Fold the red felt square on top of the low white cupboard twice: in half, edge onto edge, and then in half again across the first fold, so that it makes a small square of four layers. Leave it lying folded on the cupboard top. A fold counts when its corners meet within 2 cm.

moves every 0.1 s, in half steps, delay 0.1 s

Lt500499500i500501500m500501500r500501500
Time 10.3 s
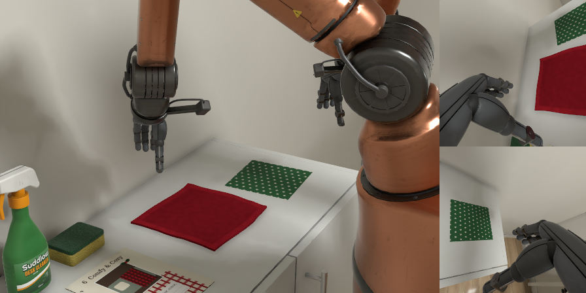C524 R556631591500600500476500597081t513490603i518589604m503590605r489590602e586521532 L470639554500600499525499403080t513510603i518411604m503411605r489410602e491527495

L499506506500494500500t500489501i500512501m500512500r500512500
L494516518500484500500i500514501r500512500
L487530532501472498500t500486500i500513500m500512500r500511500
L481544542502460500500t500488500i500511500m500512500r500512500
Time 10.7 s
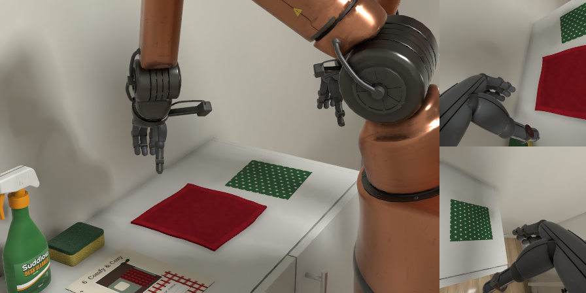C524 R557631591500600501476500597081t513490603i518589604m503590605r489590602e586521532 L469642556500600499532499405065t513500604i518423605m503421605r489421602e492528499

L477558551500454500500t500487500i500512500m500512500r500512500
R502498500 L475572558499450502500t500486500i500512500m500512500r500512500
L475584558500450502500t500495500i500504500m500506500r500507500
L477590557500452502500t501489498i500505499m500503499r500506500
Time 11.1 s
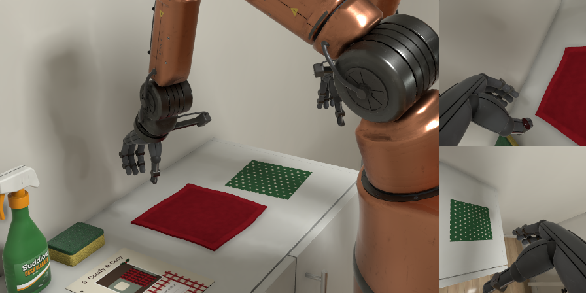C524 R557631591500600500476500597081t513490603i518589604m503590605r489590602e586521532 L464656567500600500563500422036t513485604i518437605m503435605r489435602e496537521

L480588546500462500500t500497500i500504500m500505500r500505500
L488582534500474500500t500497500
R500500498 L493566520500484500500t500492498i500505499m500503499
L497550513500492500500t502477493i500514496m500507498
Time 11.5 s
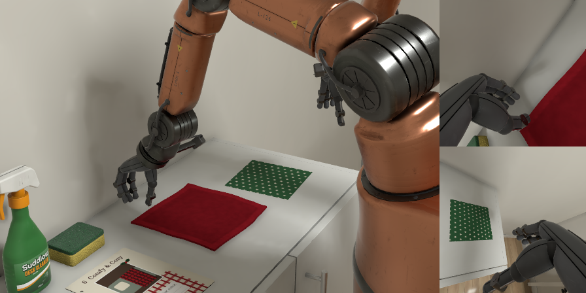C524 R557631591500600500476500597081t513490603i518589604m503590605r489590602e586521532 L460674576500600500580500440026t513480604i518441605m503440605r490440602e502556538

L498530507t500496500i500503500m500502500
Lt499508502i500495501m500499501
Lt499514504
Lt499510502i500495501
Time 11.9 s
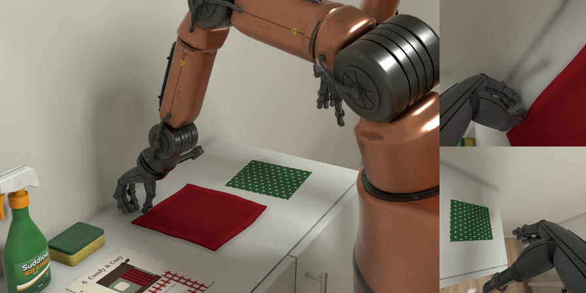C524 R557631591500600500476500597081t513490603i518589604m503590605r489590602e586521532 L459679578500600500581500441018t513474603i518444605m503443605r490441602e503563541

Lt500507501
Lt500506501
hold
hold
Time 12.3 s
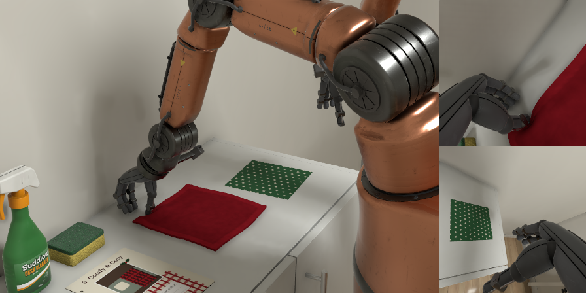C524 R557631591500600500476500597081t513490603i518589604m503590605r489590602e586521532 L459679578500600500581500441028t513482605i518441605m503441605r490441602e503563541

hold
L502496500t500501500
L502488500
L501480498500498502500t499500500
L504476493500496502500t500498500
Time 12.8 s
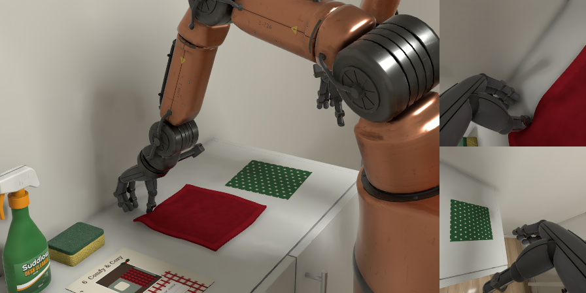C524 R557631591500600500476500597081t513490603i518589604m503590605r489590602e586521532 L459677577500600500581500441029t513483605i518441605m503441605r490441602e503562541

L511478487500492500500
L516482482500490500500t500498500
L518490479500490500500
L516498480500490500500
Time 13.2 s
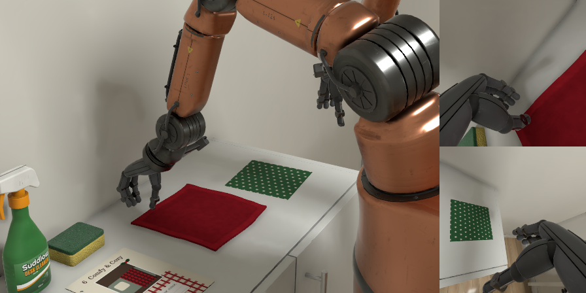C524 R557631591500600500476500597081t513490603i518589604m503590605r489590602e586521532 L462673574500600500584500446027t512481605i518441605m503441605r490441602e506557542

L512502489
hold
L500500498
hold
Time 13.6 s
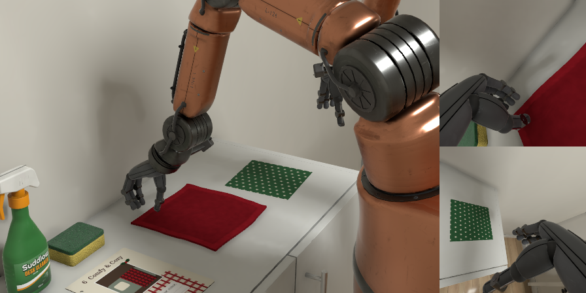C524 R557631591500600500476500597081t513490603i518589604m503590605r489590602e586521532 L464673572500600500586500449026t512480605i518441605m503441605r490441602e507556543

hold
L499502502
L497506503500502500500
L495510503500504500500
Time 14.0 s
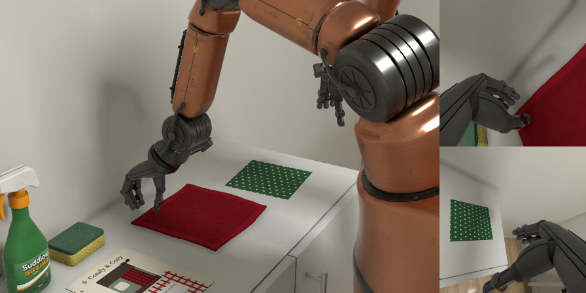C524 R557631591500600500476500597081t513490603i518589604m503590605r489590602e586521532 L464674573500600500586500449026t512480605i518441605m503441605r490441602e507556543

L495510503500504500500
L497510503
L499510502500502500500
L500510500
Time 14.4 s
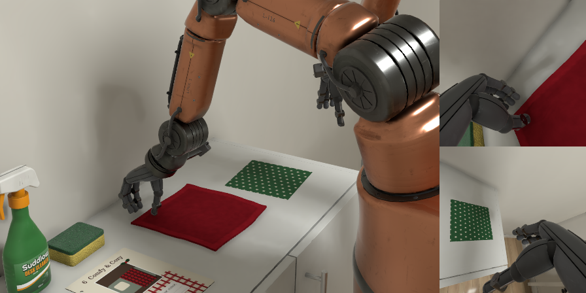C524 R557631591500600500476500597081t513490603i518589604m503590605r489590602e586521532 L462676573500600500585500447026t512480605i518441605m503441605r490441602e506559542

L501510498
L501510498
L500510500
L500512500
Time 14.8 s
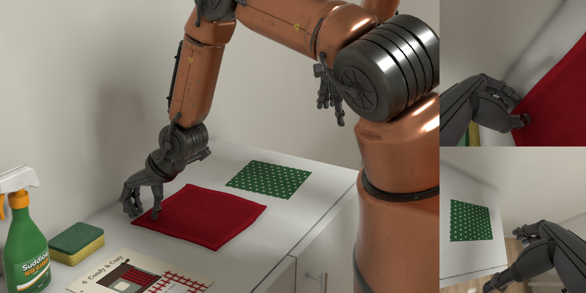C524 R557631591500600500476500597081t513490603i518589604m503590605r489590602e586521532 L463678573500600500585500447026t512480605i518441605m503441605r490441602e505561542

L500500500
L501498498
Lt501499500
hold
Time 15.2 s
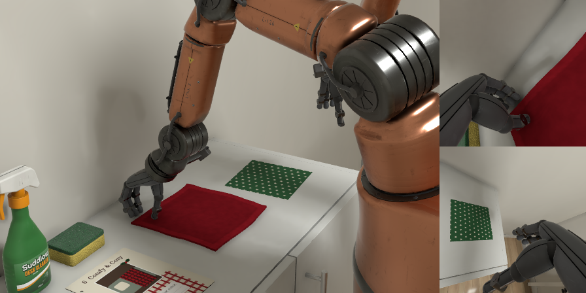C524 R556631591500600500476500597081t513490603i518589604m503590605r489590602e586521532 L463678573500600500585500447026t512480605i518441605m503441605r490441602e505561542

hold
hold
Lt500494500i500505500m500505500r500505500
hold
Li500506500m500505500r500505500
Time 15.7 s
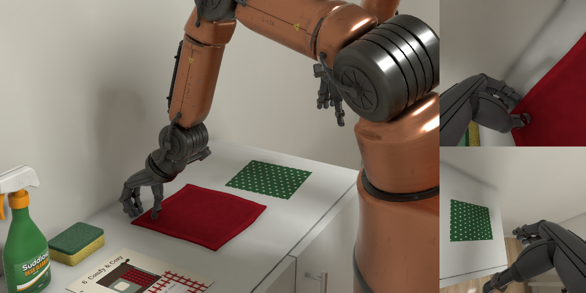C524 R557631591500600500476500597081t513490603i518589604m503590605r489590602e586521532 L463678573500600500585500447024t513479605i518442605m503442605r490442602e505561542

Lt500495500i500506500m500505500r500505500
L500502500t500495500i500506500m500505500r500505500
L500504500t500495500i500506500m500505500r500506500
L500504500t500494500i500506500m500505500r500506500
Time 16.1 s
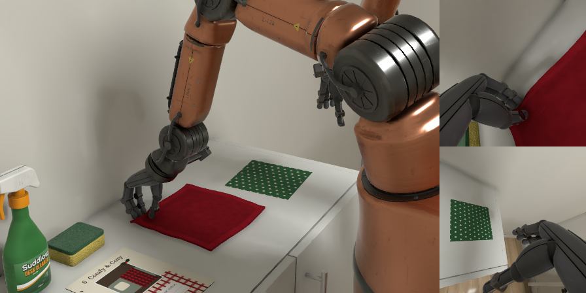C524 R557631591500600500476500597081t513490603i518589604m503590605r489590602e586521532 L463678573500600500585500447011t513473605i518450606m503449605r490448602e505561543

L500506500t500494500i500506500m500505500r500506500
Lt500493499i500507499m500505500r500506500
Lt500497499i500507498m500506500r500506500
Li500507498m500506500r500506500
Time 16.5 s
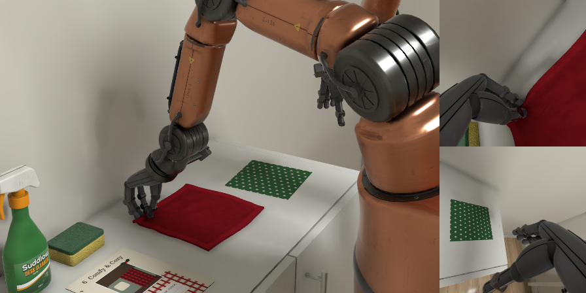C524 R557631591500600500476499597081t513490603i518589604m503590605r489590602e586521532 L463678573500600500585500447002t512470606i518455606m503454606r489456603e505561543

L500506498i499503499m500507499
Lt501489497i499505498m500503498
Lt502480494i498510496m501504497
Lt503472489i498514494m501506495
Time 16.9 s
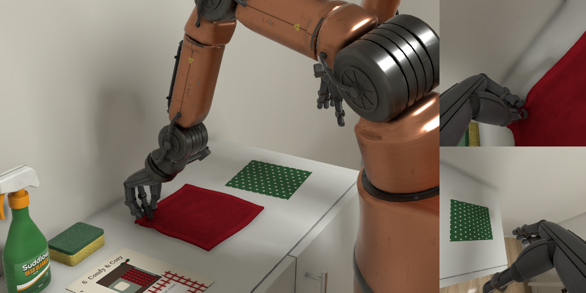C524 R557631591500600500476500597081t513490603i518589604m503590605r489590602e586521532 L462678573500600500585500447001t512472606i518457606m503458606r489461603e505561543

hold
hold
Lt503473489
Lm500508496
hold
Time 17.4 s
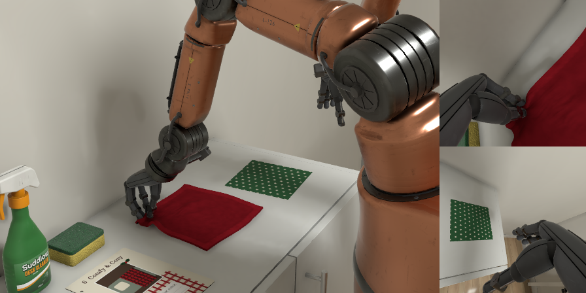C524 R557631591500600500476500597081t513490603i518589604m503590605r489590602e586521532 L463678573500600500585500447000t512469605i520458605m504457606r489462603e505561542

hold
Li496514494
Le487504491
Lt504474489e477502481
Le472502476
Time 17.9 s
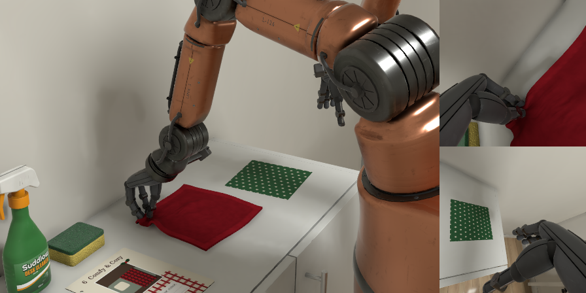C524 R557631591500600500476500597081t513490603i518589604m503590605r489590602e586521532 L463678573500600500585500447000t510468605i518458605m502457606r489462603e504561542

L501500498e476498479
L505486497501498504500e488486486
L516470496504496507500e503472495
L530454497507490511500
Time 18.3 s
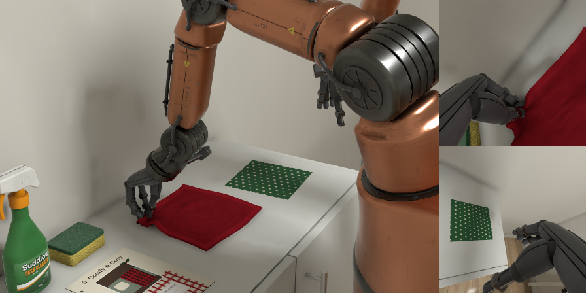C524 R556631591500600500476500597081t513490603i518589604m503590605r489590602e586521532 L463677573499600500585501447000t510468605i517458605m502457606r489462603e500560538

L544452495507484511500
L552460495507476511500
L559470496505468513500
L568482494503468514500
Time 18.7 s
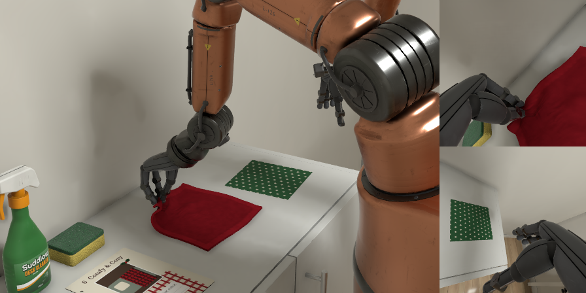C524 R557631591500600500476500597081t513490603i518589604m503590605r489590602e586521532 L471668573491599505590510458000t510468605i517458605m502457606r489462603e507551541

L576492490503470512500
L583500486503472512500
L582504482501478512500
L568502473501492512500
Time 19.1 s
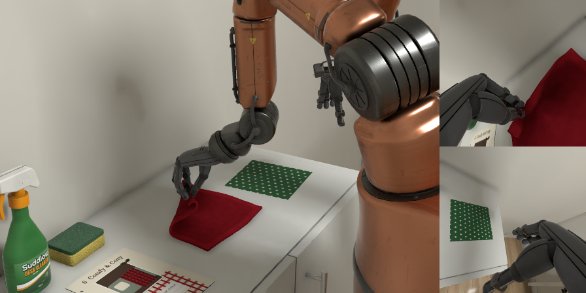C524 R557631591500600500476500597081t513490603i518589604m503590605r489590602e586521532 L487666571480598504596520480000t509468605i517458605m502457606r489462603e520551549

L546498468503508512500
L519494467502522510500
L499492469502532508500
L490496469501536506500
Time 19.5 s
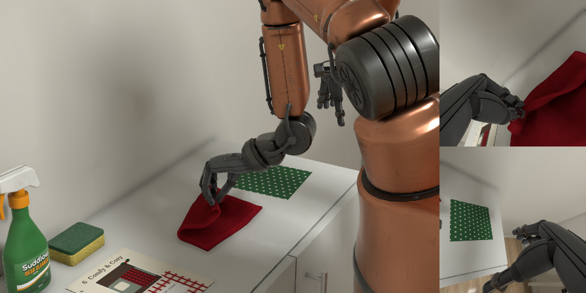C524 R557631591500600500476500597081t513490603i518589604m503590605r489590602e586521532 L497665565472596506593529477000t509468605i517458605m502457606r489462603e527553553

L488500466503536503500
L489504462503534503500
L494512458503532503500
L507526461502522501500
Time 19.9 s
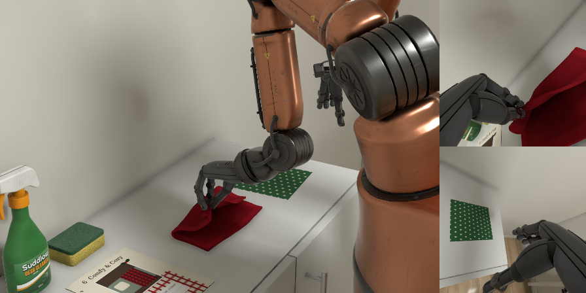C524 R557631591500600500476500597081t513490603i518589604m503590605r489590602e586521532 L495665558472595515583532454000t510468605i517458605m502457606r489462603e523556552

L515536470502510501500
L512536483
L508528492
L503514495
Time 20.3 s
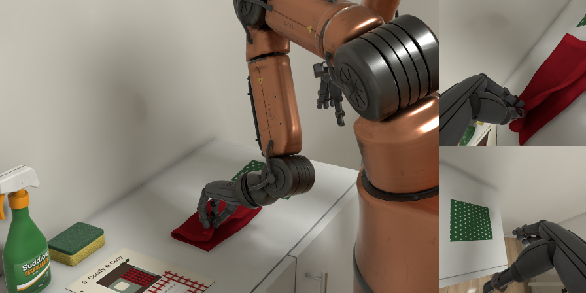C524 R557631591500600500476500597081t513490603i518589604m503590605r489590602e586521532 L497672552472594520577534446000t510468605i517458606m502457606r489462603e521567553

hold
L500500500
hold
Lt505475490i499514494m502508496
L502498500t504487495i500504498m501500498r499493501
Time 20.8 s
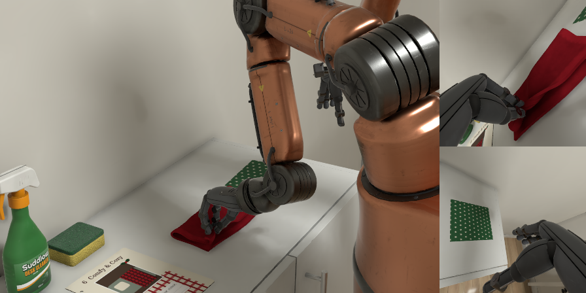C524 R557631591500600500476500597081t513490603i518589604m503590605r489590602e586521532 L498674552472594520577534446000t510468605i517458606m502457606r489462603e521569554

L501496498t503505499i501489501m501488500r499482501
L505494497t503515499i500483500m501486499r499476501
L507494494t503518500i500481499m501486499r500484499
L510492491t501513500i500487499m500490500r501491498
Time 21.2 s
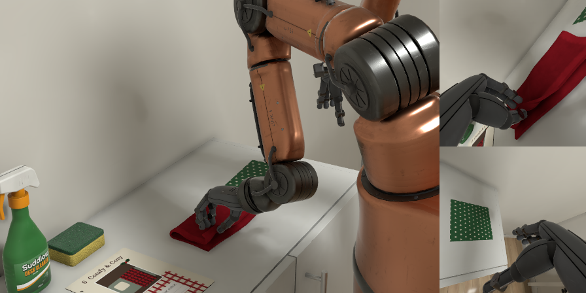C524 R557631591500600500476500597081t513490603i518589604m503590605r489590602e586521532 L498673551472594520577534446018t513476604i518445606m503445605r488442604e521569554

L514490488i500495499
L516488488t499501500
L518486487498498499500
L516482490497486495500
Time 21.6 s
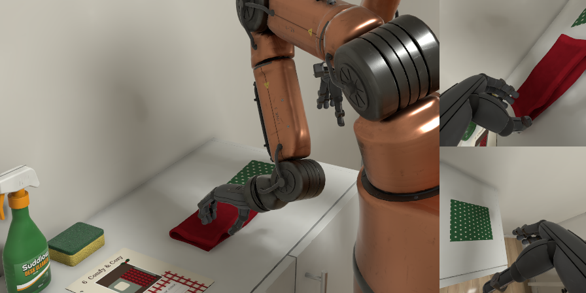C524 R557631591500600500476500597081t513490603i518589604m503590605r489590602e586521532 L501671549472594519577534446034t513484604i518437605m503438605r489437602e522568554

L513478493496470491500
L505476497493454487500
L498480499492442483500
L484486502494436483500
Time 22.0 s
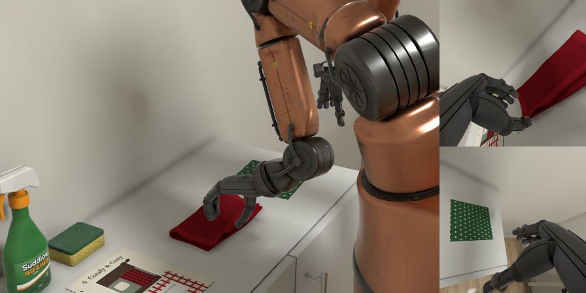C524 R557631591500600500476500597081t513490603i518589604m503590605r489590602e586521532 L503666548476597509591526467034t512484604i518437605m503437605r489437602e522559553

L472490505496436483500e468452469
L465494507499436480500
L462496505501438479500
L464500505504438481500
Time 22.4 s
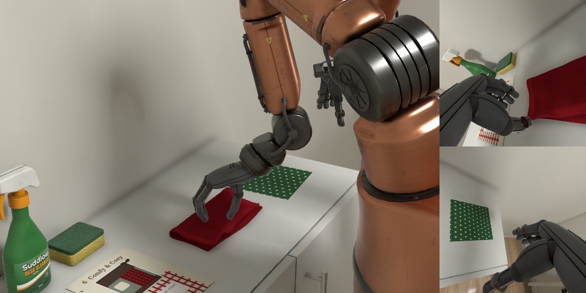C524 R557631591500600500476500597081t513490603i518589604m503590605r489590602e586521532 L497665548489599499598512514034t512484604i518437605m503437605r489437602e516549546

L466504502504436483500
L465510500506436484500
L467516500509440485500
L477520499509446485500
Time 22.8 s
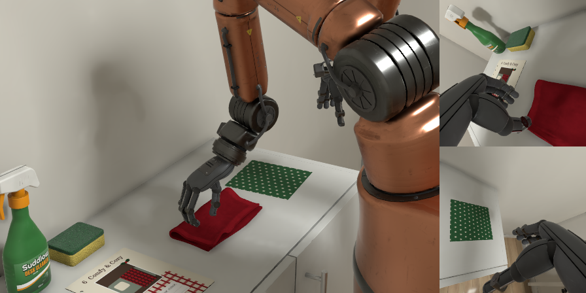C524 R557631591500600500476500597081t513490603i518589604m503590605r489590602e586521532 L490666549501600501582498557034t512484604i518437605m503437605r489437602e508547540

L486522501508456490500
L494522501506466492500
L498520499505478495500
L500512498503490497500
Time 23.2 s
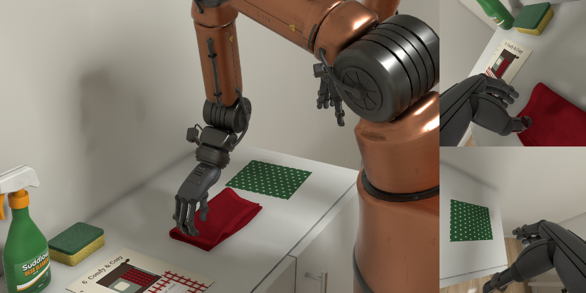C524 R557631591500600500476500597081t513490603i518589604m503590605r489590602e586521532 L487671549507599509561489579034t512484604i518437605m503437605r489437602e502552536

hold
hold
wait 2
L500500500t500498500m500501500r500503500
L500504502499498502500t501492499i500503500m500502499
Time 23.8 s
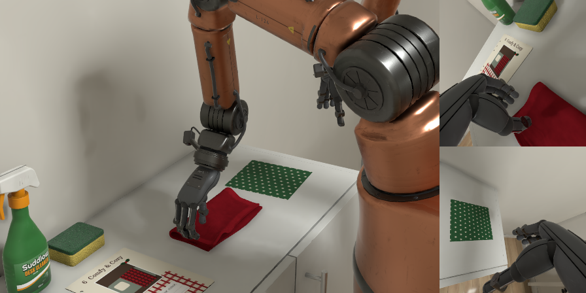C524 R557631591500600500476500597081t513490603i518589604m503590605r489590602e586521532 L487672549508599510559488580034t512484604i518437605m503437605r489437602e501553536

L500508502499496502500t500499500i500501501m500501500
L500510502500494500500t501492499i500504500m500503500
L499510502t500501500i499500500m500499500
L500512502500496500500t500493499i500504499m500502499
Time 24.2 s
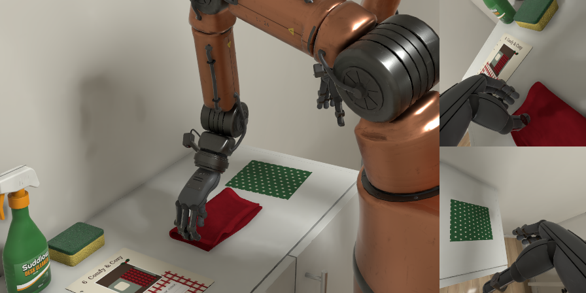C524 R557631591500600500476500597081t513490603i518589604m503590605r489590602e586521532 L487674549507599509557488582028t513480604i518439605m503439605r489440602e501555537

L500512500t499503501i500501500m500501500
L500510500i500500501
L500510500i500499501
L500510500
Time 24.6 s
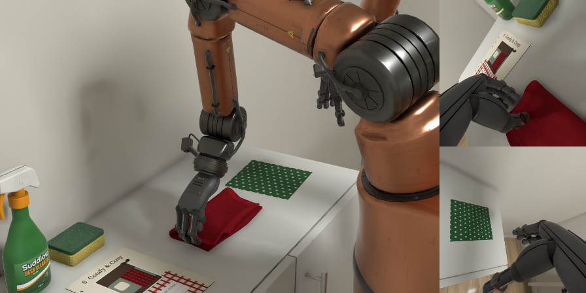C524 R557631591500600500476500597081t513490603i518589604m503590605r489590602e586521532 L487676550506599510555488583025t512479605i518441605m503441605r489440602e501557537

L500512498
L500512500
L500500500i500499500
Lt501500499
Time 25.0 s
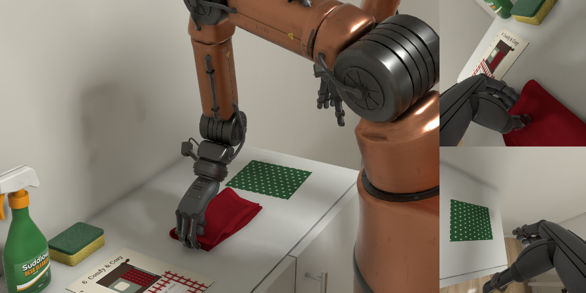C524 R557631591500600500476500597081t513490603i518589604m503590605r489590602e586521532 L487678550506599509555489583027t512481605i517442605m503441605r489440602e500559538

hold
hold
hold
hold
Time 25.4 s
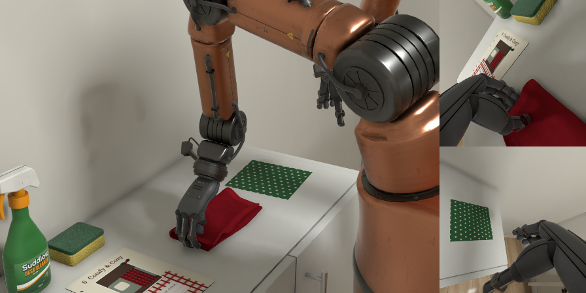C524 R557631591500600500476500597081t513490603i518589604m503590605r489590602e586521532 L487678550506599510555489583028t512481604i518440606m503441605r489440602e500559538

Li500503499m500502500r500502500
L502500500t500497501i500506500m500505500r500504500
L502502500r500504500
Lt500496500i500504500m500505500r500504500
L500504500t500494500i500506500m500505500r500504500
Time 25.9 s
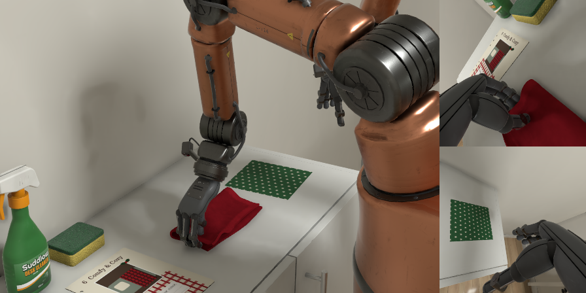C524 R557631591500600500476500597081t513490603i518589604m503590605r489590602e586521532 L487678550506599510555488583022t513480605i518445606m503445605r489444602e501559538

Li500506500m500505500r500504500
Lt500494500i500505500m500505500r500504500
Lt500493500i500506500m500505500r500504500
Lt500497499i500506500m500505500r500504500
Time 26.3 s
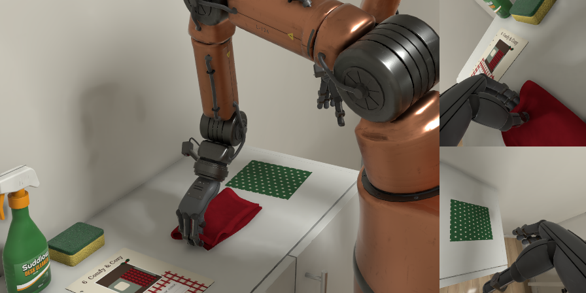C524 R557631591500600500476500597081t513490603i518589604m503590605r489590602e586521532 L487678550506599510555488582013t512477605i518452606m503451605r489449602e500559538

L500504498i500506499m500505500r500504500
Li500507498m500506500r500505500
Li500506498m500506499r500505500
Lm500506500r500505500
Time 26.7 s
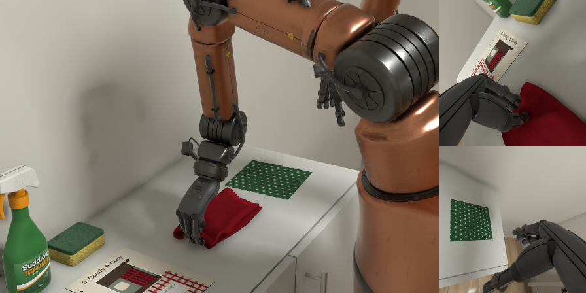C524 R557631591500600500476500597081t513490603i518589604m503590605r489590602e586521532 L487678550507599510555488583007t512477605i518458605m503457606r489454602e500559538

Lr500505500
L502506500t501495499i499500500m500501499r500506500
L502504500t501486497i499505498m501503497
Lt502478493i499510496m501505496
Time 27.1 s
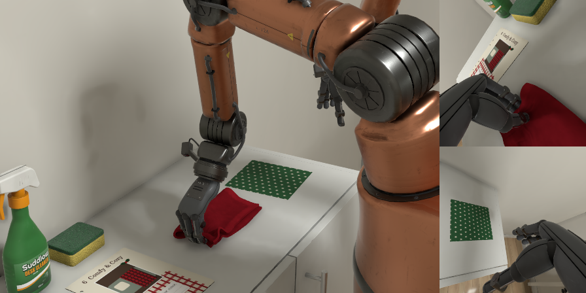C524 R557631591500600500476500597081t513490603i518589604m503590605r489590602e586521532 L487678550506599510555488583006t512478605i518458605m503460606r489460602e500559538

Lt503475491i499512494m501507496
Li498512495
L500506498
hold
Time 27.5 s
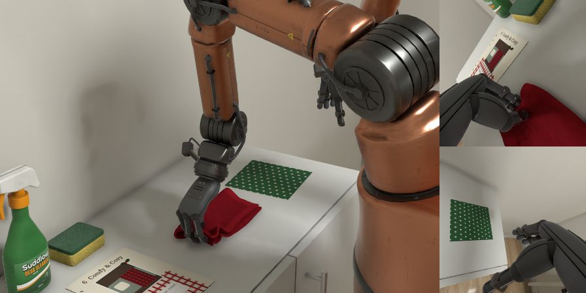C524 R557631591500600500476500597081t513490603i518589604m503590605r489590602e586521532 L487678550507599510555488582002t513474604i520459605m504459606r489462602e500559538

Lt502476492i495511495m500509496
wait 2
Lt503475491i496512494
hold
L502496500495500503500i497513494
L505482503491500506500
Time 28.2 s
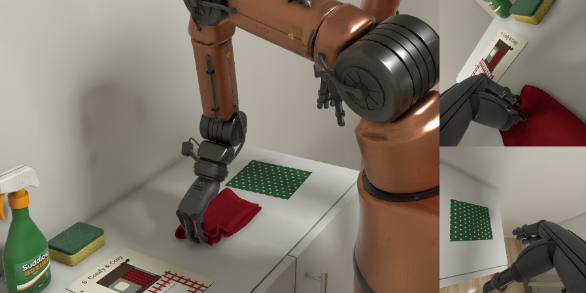C524 R557631591500600500476500597081t513490603i518589604m503590605r489590602e586521532 L487678550506599510555488583002t512474605i520460605m504459606r489462602e500559538

L507468511486500510500
L513456518481500513500
L512464514484500510500
L505484505
